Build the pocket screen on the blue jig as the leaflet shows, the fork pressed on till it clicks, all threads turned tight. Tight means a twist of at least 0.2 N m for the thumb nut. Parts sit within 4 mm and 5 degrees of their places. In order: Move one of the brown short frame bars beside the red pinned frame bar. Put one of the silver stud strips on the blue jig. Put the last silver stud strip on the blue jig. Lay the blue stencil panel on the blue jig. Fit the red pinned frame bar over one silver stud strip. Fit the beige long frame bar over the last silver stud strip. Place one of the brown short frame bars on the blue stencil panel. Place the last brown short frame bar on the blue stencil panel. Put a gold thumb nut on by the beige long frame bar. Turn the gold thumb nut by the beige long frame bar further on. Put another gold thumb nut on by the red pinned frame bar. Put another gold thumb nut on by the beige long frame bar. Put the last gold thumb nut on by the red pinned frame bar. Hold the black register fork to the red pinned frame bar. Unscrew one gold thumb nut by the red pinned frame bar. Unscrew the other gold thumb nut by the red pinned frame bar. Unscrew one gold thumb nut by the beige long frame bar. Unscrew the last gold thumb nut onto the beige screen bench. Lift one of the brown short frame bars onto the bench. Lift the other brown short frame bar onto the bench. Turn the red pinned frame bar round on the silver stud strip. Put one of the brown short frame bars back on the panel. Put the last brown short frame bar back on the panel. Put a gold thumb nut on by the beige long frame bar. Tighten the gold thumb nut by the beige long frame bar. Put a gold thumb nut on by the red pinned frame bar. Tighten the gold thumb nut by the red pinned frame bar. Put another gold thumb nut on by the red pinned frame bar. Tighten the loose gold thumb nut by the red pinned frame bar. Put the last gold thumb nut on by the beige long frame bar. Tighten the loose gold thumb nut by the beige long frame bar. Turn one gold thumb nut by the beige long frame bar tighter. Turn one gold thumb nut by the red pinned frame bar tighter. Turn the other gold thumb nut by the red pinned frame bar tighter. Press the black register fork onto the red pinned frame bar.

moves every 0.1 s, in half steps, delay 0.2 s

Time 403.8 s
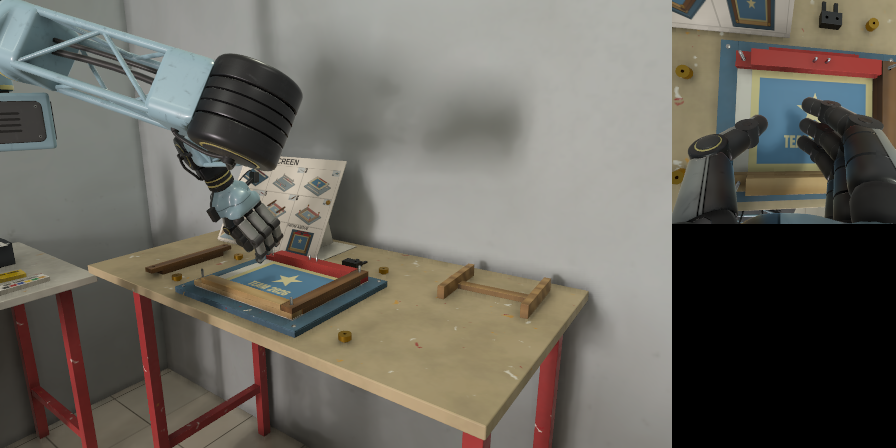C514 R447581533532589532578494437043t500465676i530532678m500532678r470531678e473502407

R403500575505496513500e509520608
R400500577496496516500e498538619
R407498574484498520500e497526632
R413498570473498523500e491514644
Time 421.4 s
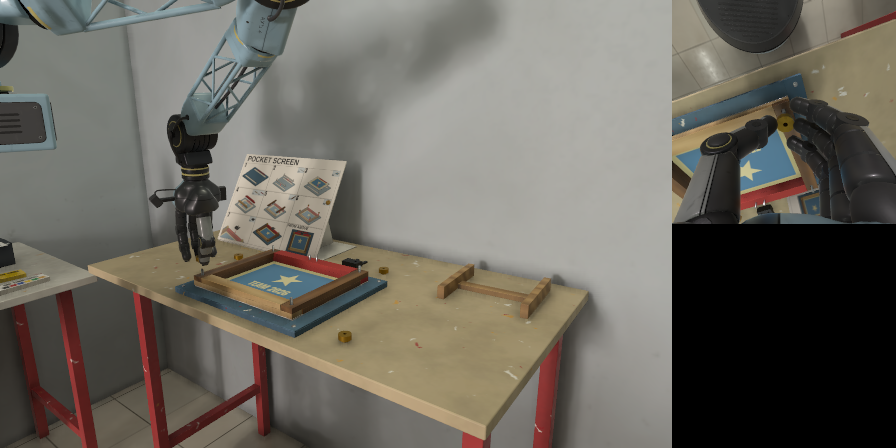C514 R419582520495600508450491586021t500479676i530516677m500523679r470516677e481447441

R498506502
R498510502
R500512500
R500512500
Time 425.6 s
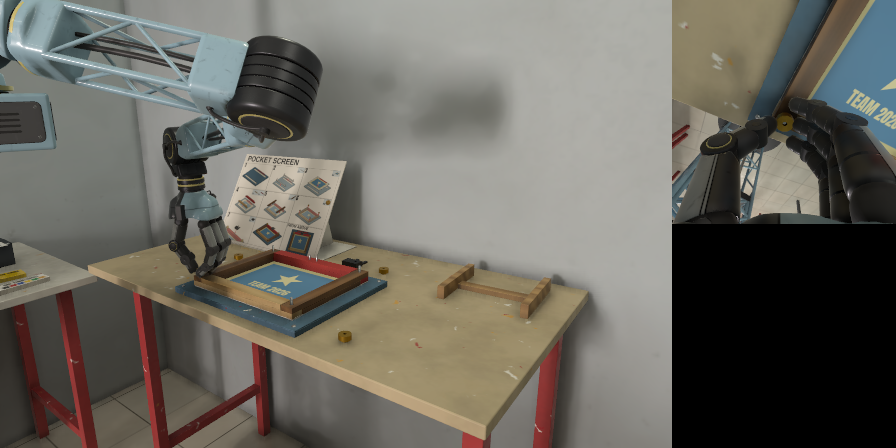C514 R418589521502600499592498460020t500479676i530515677m500522679r470514677e477500425

R502502500498578500500e501498506
R502502500500576500500m500492497e502494504
R502500500500576500500t500504499m500493498e500498500
R502500500500576498500e504490502
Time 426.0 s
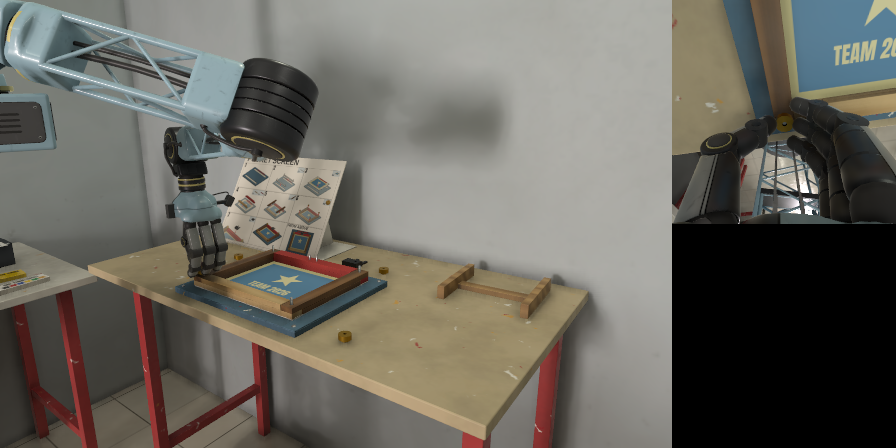C514 R418589521501600498559497420020t500478676i530516677m500522679r470516677e477502425

R502502500500576500500i500501500
R504502500500576500500e499502494
R504502498500578500500m500494498e498498498
R502500498498578498500e502496498
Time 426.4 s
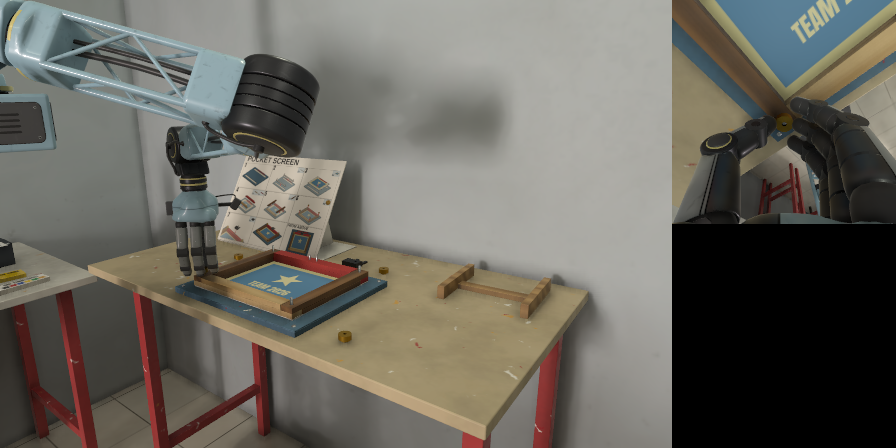C514 R418589521500600497503498400020t500478676i530516677m500521679r470516678e477502424

R502500498500578500500e502488498
R502502498500576500500m500493498
R502500496500576500500e502486498
R500502498500576500500e498498496
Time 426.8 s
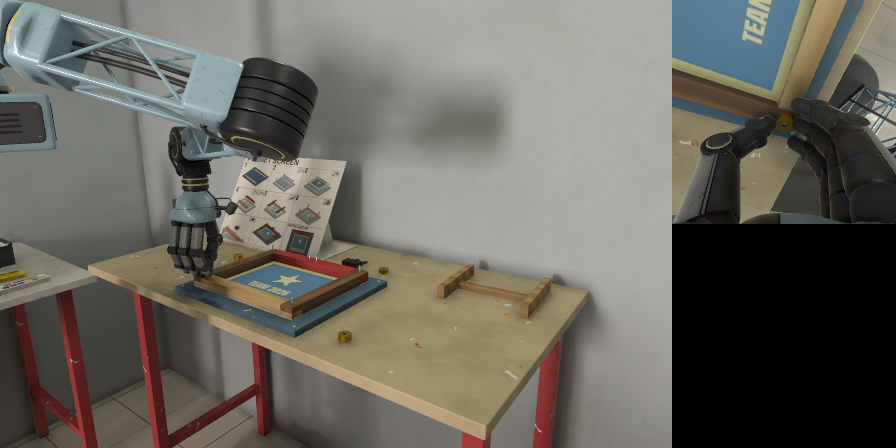C514 R418589521499600498456497410020t500478676i530517677m500521679r470516678e477501424

R502500498500576500500e497502490
R502500498500576500500e499500492
R500502498500576500500e499502492
R500502498500576500500e502488498
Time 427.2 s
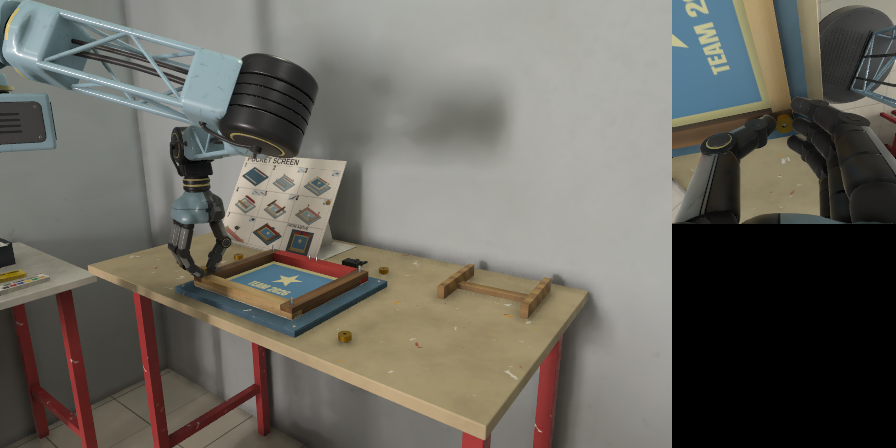C514 R419589521498600499416497445020t500478676i530517677m500521679r470516678e477501423

R500500498500576500500
R500500496500574498500t500503499m500494498e495510489
R500502498500574500500e497504492
R500502498500574500500e499500494
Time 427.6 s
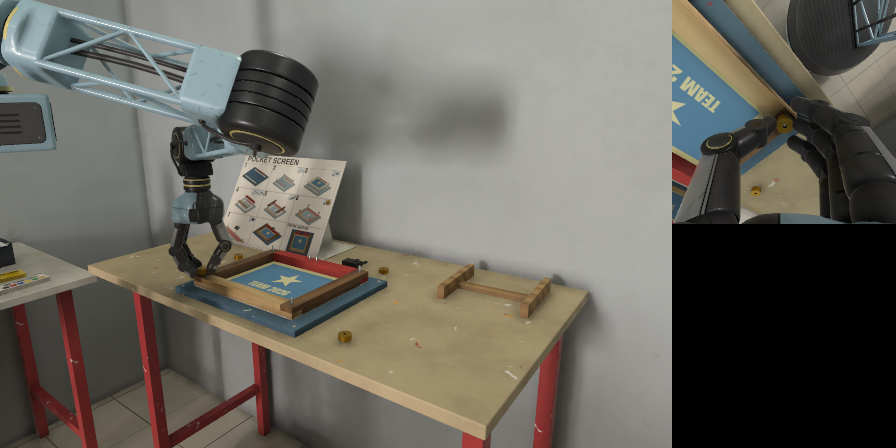C514 R419589521497600500400497496020t500478676i530517677m500522679r470516678e477500422

R500500498500566500500e500494498
R500500498500538500500t500504499
Rm500493498
Ri500499500
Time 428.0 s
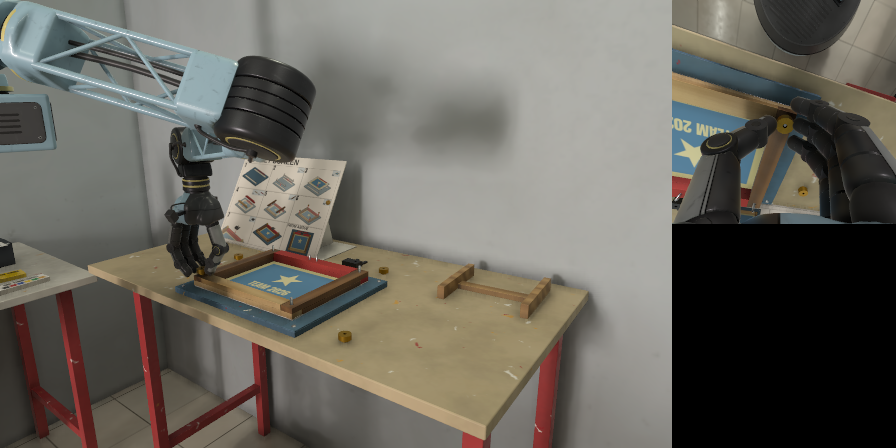C514 R418589520497600501411497545021t500478676i530517677m500522679r470516678e476501420

R502500500500500500500
hold
Rt500503499m500493498
R500500500500492498500t500501499m500497499
R500500500500482498500t500499500i500501500m500499500
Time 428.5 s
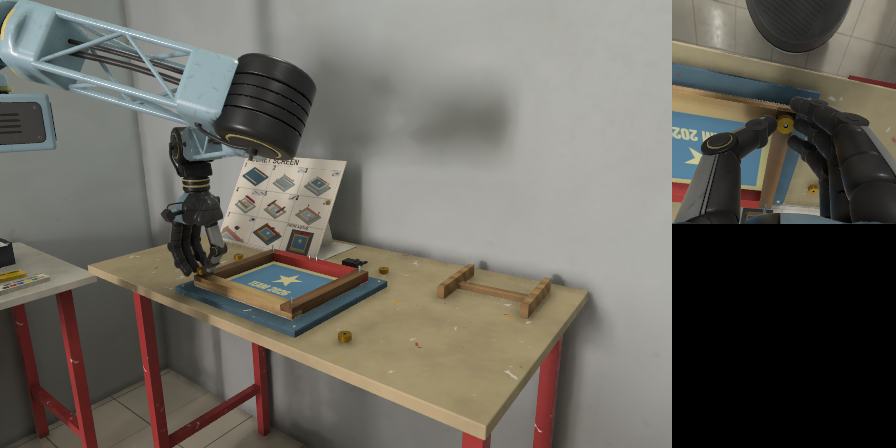C514 R419589520497600501413497550021t500479676i530516677m500523679r470516678e477501420

R502500500500458500500m500501500r500501500
R502498500500430502500t500499500i500502500
R502498502500412500500t500499500i500502500m500501500r500502500e518436534
R500500502500408500500t500497500i500503500m500501500r500503500
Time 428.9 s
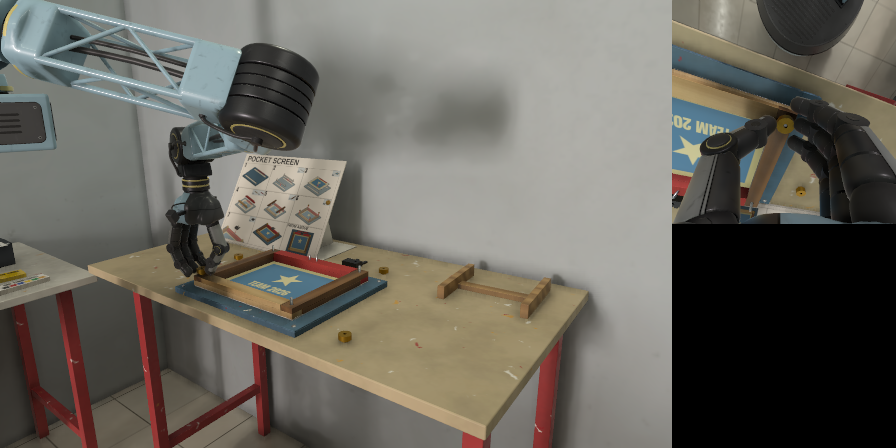C514 R419589520498600501405497532023t500478676i530517677m500524679r470517678e478498421

R500500502500408500500t500494500i500506500m500505499r500507500e513440540
R500500502500406502500t500494500i500507501r500507501e512442538
R500498502500404502500m500502499r500506500
R500498502500404500500t500498500m500499500e507440545
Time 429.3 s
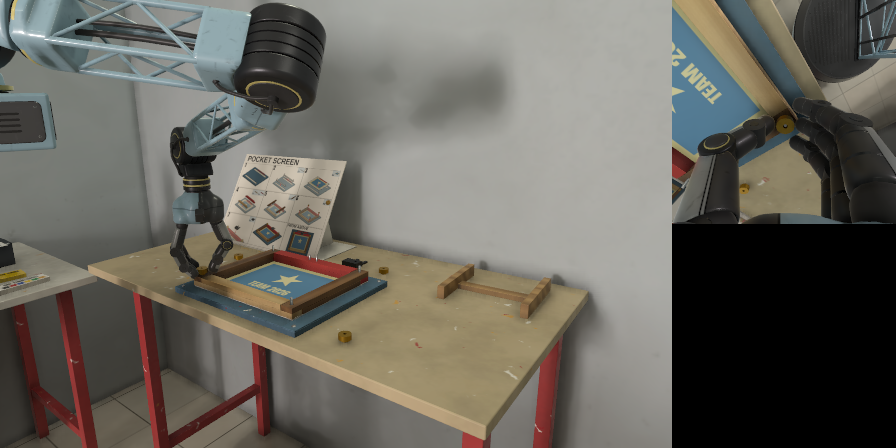C514 R419589521498600499405498468029t500474676i530521677m500527679r470521678e481484429

R498498500500404500500i500502500m500497500r500502500e505444541
R498500500500404502500
R498500500500404502500e501444540
R500498502500404500500e499444544
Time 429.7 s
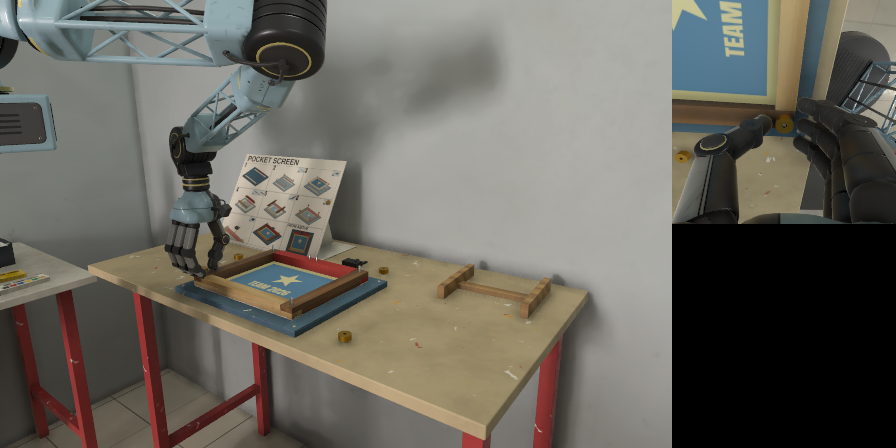C514 R418589521499600498447498415032t500471676i530525678m500527678r470525678e483473438

R498498502500402500500e497450542
R498498500500402500500
R498500498498404500500e493452545
R498498500500404500500
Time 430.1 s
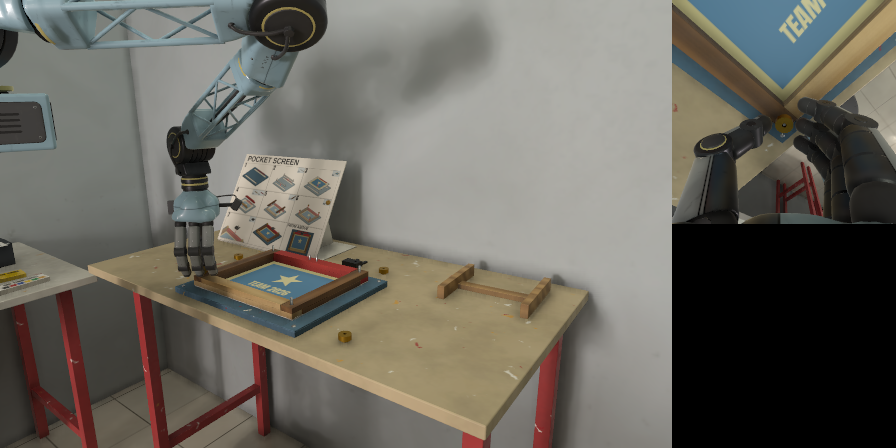C514 R418589521500600498513498401031t500471676i530526678m500526678r470526678e483461446

R498500500500404502500e489450541
R498500498500404502500
R500500498498402500500e487450541
R500498498500400500500
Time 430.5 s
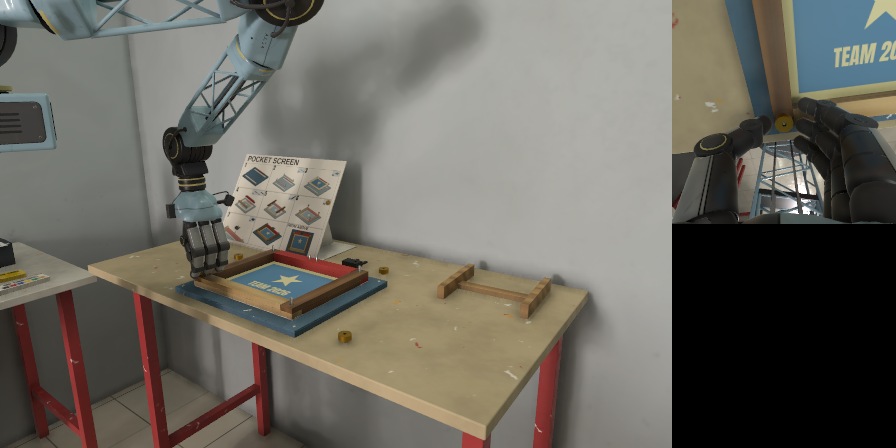C514 R418589521502600498572497431031t500471676i530526678m500526678r470526678e481451455

R500498500500400500500e481448544
R500498498500400502500
R500500498498400502500e477448546
R500500498498400500500
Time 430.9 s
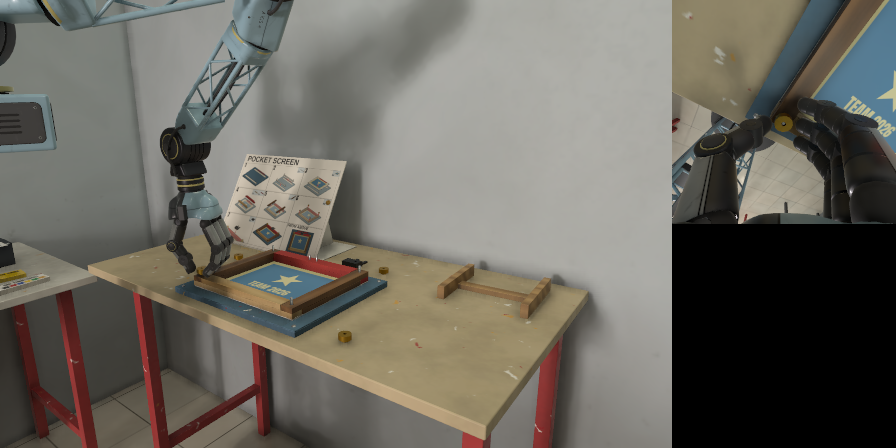C514 R418589521503600500600497494031t500471676i530526678m500526678r470526678e478440464

R500498498500400500500e472446547
R500498498500398500500e468446553
R502498498500396500500e461446556
R502500498498396500500e456446563
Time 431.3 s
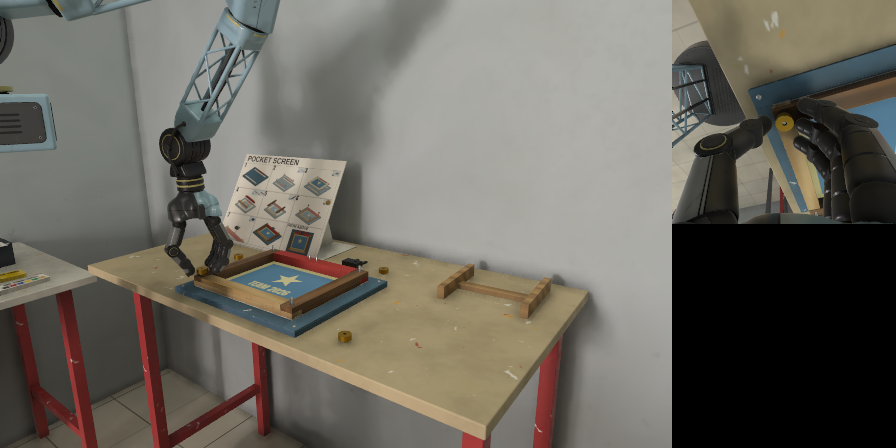C514 R418589520502600502580497561031t500471676i530526678m500526678r470526678e472430474

R504498500498396500500
R502500500498394500500e447450570
R502500500498390500500
R502502500498398500500e439460573
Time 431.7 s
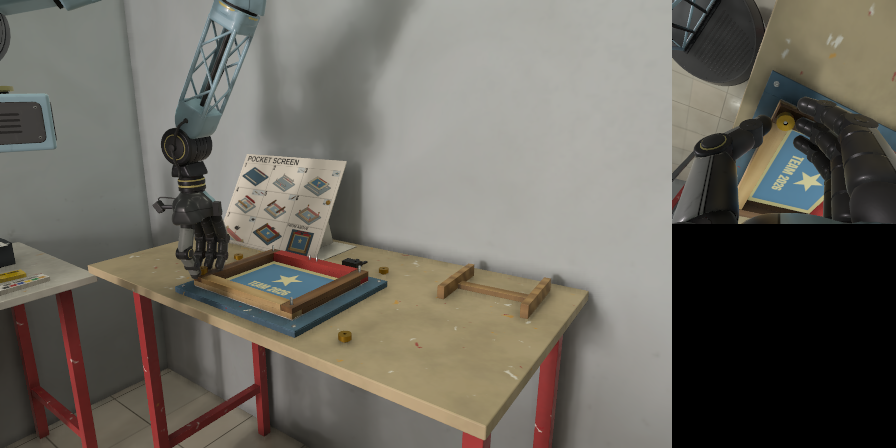C514 R418589520501600503508497600031t500471676i530526678m500526678r470526678e461417490

R502500500498434500500
R500500500
hold
R502500498500502500500
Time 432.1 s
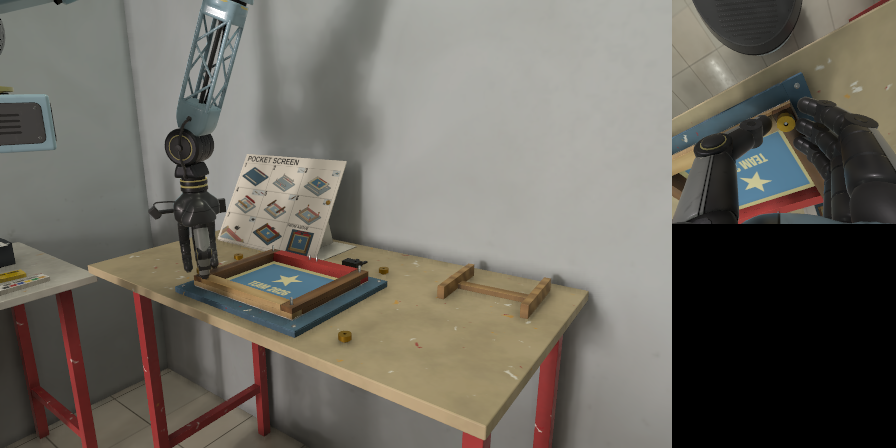C514 R418589520499600503460497592032t500471676i530526678m500526678r470526678e454412499

R500500500
Rt500502500m500499500
R498500500500512500500t500505500i500496500m500496500r500496500
R496500500500532500500t500506500i500495500m500494500r500495500
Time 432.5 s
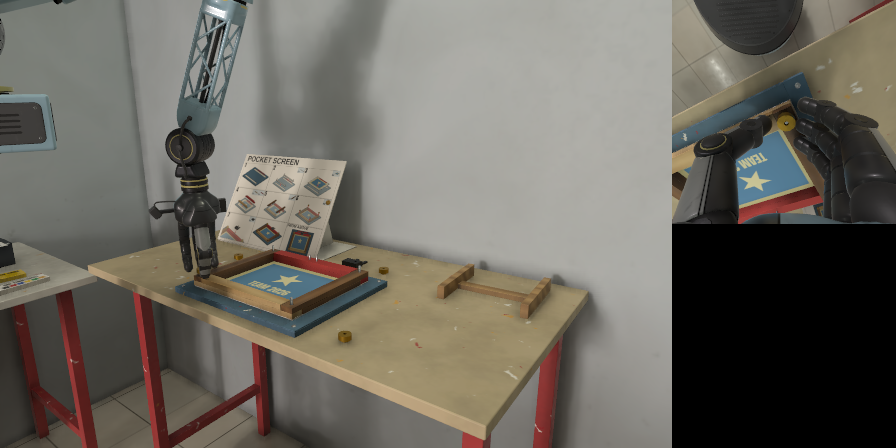C514 R418589520499600503461497592031t500471676i530526678m500526678r470526678e453411500

R496500500500560500500t500506500e542526455
R496500500500588500500t500505499i500495500m500500499r500495500
R498502498502604500500t500502499i500500499m500498499r500500499e563550423
R498502500502608500500t500506497i500498499m500495498r500498499e562556419
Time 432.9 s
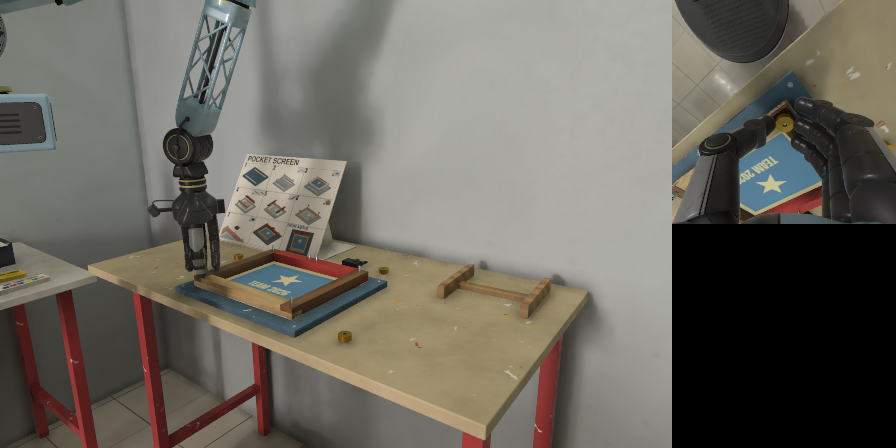C514 R418589520500600502489498599023t500477676i530522678m500523679r470521678e456413496

R498500500502606500500t500510496i500497499m500492498r500497499
R498500500502604500500t500511496i500496499m500491498r500496499e546556431
R498500502502602500500i500496499r500496499e542558436
R498500502502602500500i500497499m500489497r500497499
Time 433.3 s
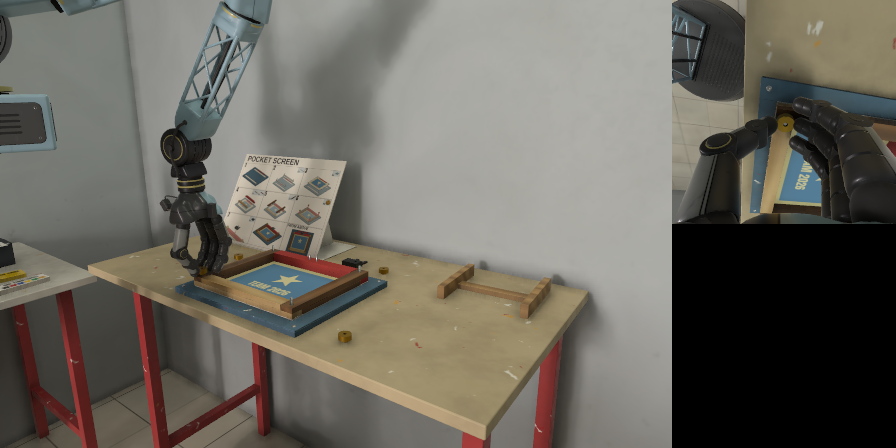C514 R418589520502600502560497580020t500480675i530519677m500523678r470519677e468424481

R500500502500602500500e530558447
R500500502500602500500t500509497i500498500r500498500
R500500502500600498500e526560449
R500500500500600498500
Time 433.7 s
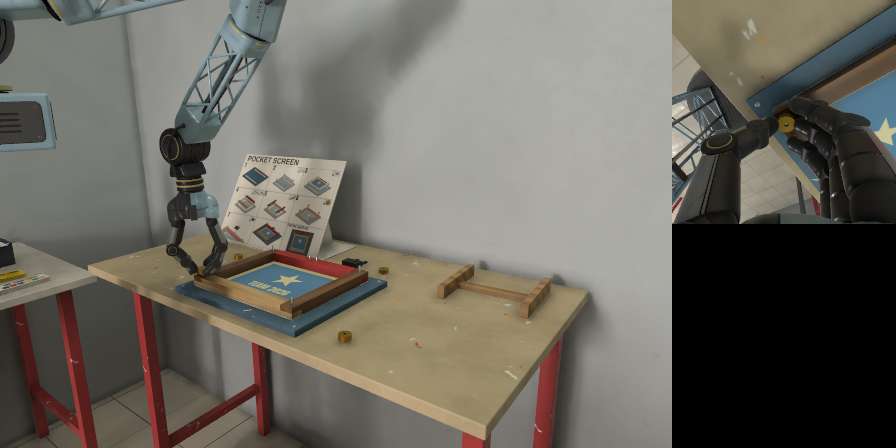C514 R417589521502600500598498520019t500481675i530516676m500523679r470515676e475435470

R502502500500600498500t500510497m500488497
R502502500502598498500e515556455
R502502500502598500500
R502500500502598500500t500509497m500489497e512556453
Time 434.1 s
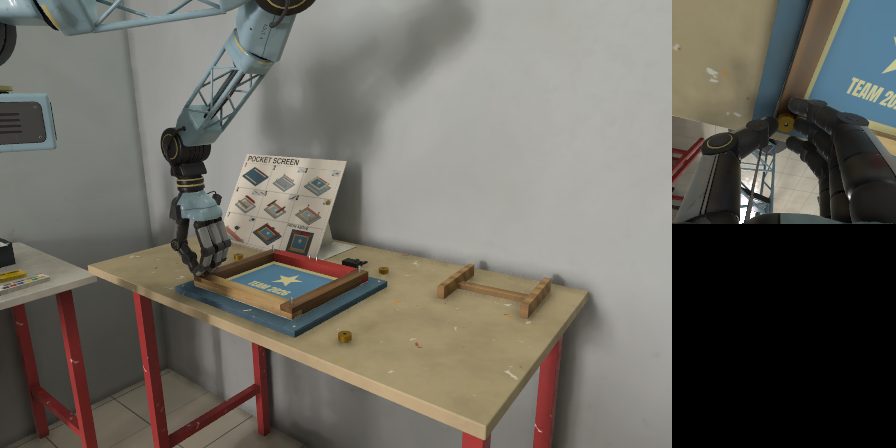C514 R417589521503600498588497452019t500481675i530514676m500523679r470514676e480446461

R502502498500598500500t500507497i500501500m500491497r500501500e509554457
R502502498500596498500m500492497e507560457
R502502498500596498500t500505499i500502501r500502501
R502502498500596500500t500506498
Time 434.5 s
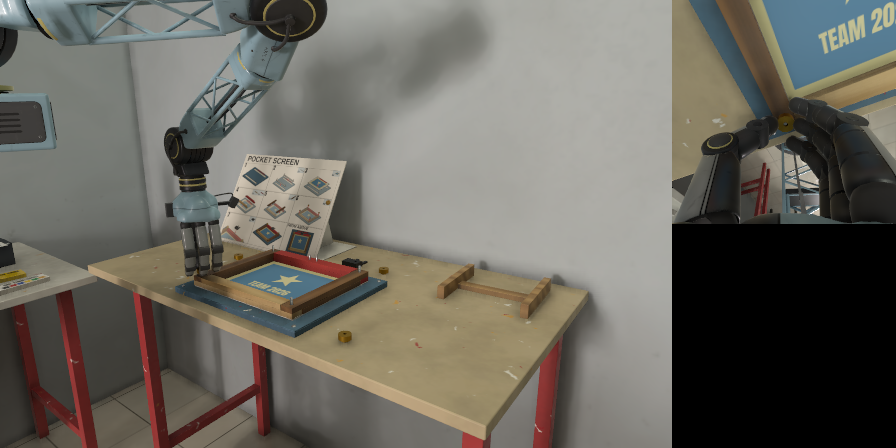C514 R418589522501600498537498407019t500480675i530515676m500523679r470514676e482457451

R502502498500598500500t500508497i500500501m500491497r500500501e501558454
R500502498500598500500
R500502496500598500500i500500499r500500499
R500502498500596498500t500507498m500492498e494560461
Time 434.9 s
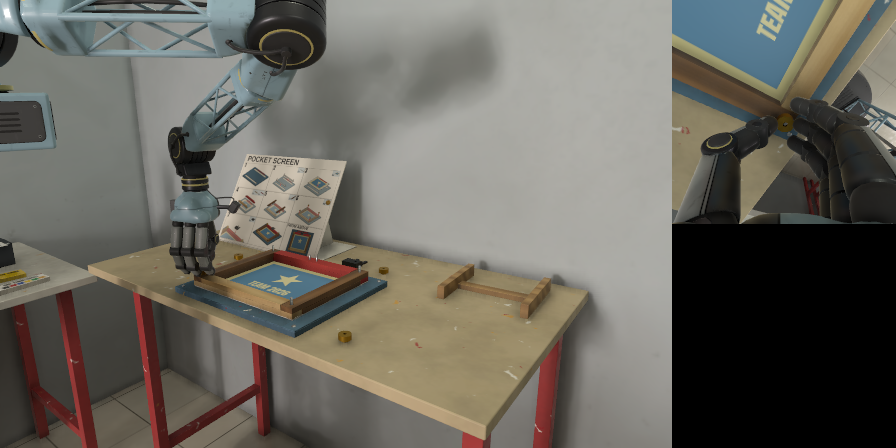C514 R418589522499600497470497405019t500480676i530516677m500522678r470516677e483468442

R500502498500596498500t500506498i500501500r500501500
R500502496500598500500t500507497m500491497
R500502496500596500500t500510497i500499500m500490497r500499500e487562460
R498502496500594500500i500498499r500498499
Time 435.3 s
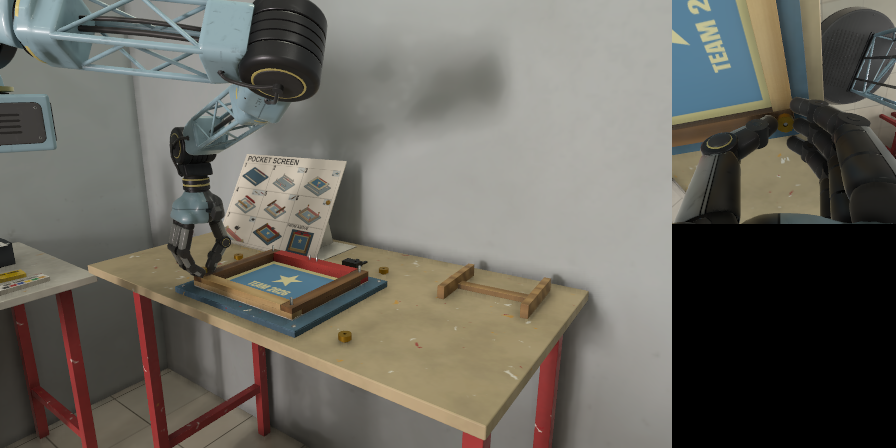C514 R418589521498600499412497453019t500480676i530517677m500522679r470516677e482483431

R498502498500574500500
R498502498500538500500t500509497
Rt500508497
Rt500507498i500500501r500501501
